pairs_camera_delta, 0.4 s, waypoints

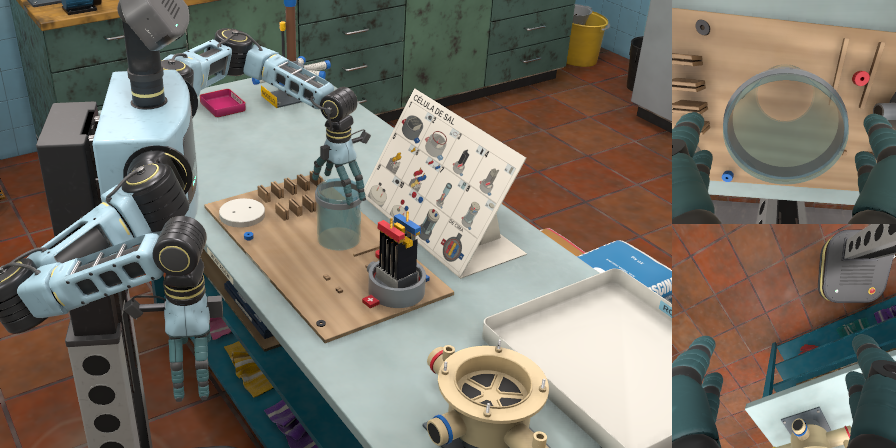R -225 218 1395, 0 84 54, -10 -53 84, 112, tips 19 -66 131, 19 66 131, -19 66 131, -19 -66 131. L 6 -91 2177, 0 84 54, 58 44 -69, 112, tips 18 73 127, 19 -73 127, -19 -73 127, -19 73 127. Base. Camera 1248, 0 -85 -53

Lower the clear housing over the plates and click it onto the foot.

R: position x=+0 y=+0 z=+0 thumb thumb_x=+0 thumb_y=+0 thumb_z=+0 index index_x=+0 index_y=+0 index_z=+0 middle middle_x=+0 middle_y=+0 middle_z=+0 ring ring_x=+0 ring_y=+0 ring_z=+0 | L: position x=+1 y=+24 z=+13 rotation rx=-0.1 ry=+0.1 rz=+0.0 index index_x=+0 index_y=+0 index_z=+0 middle middle_x=+0 middle_y=+0 middle_z=+0 ring ring_x=+0 ring_y=+0 ring_z=+0 | base forward=+0 left=+0 turn_left=+0.0
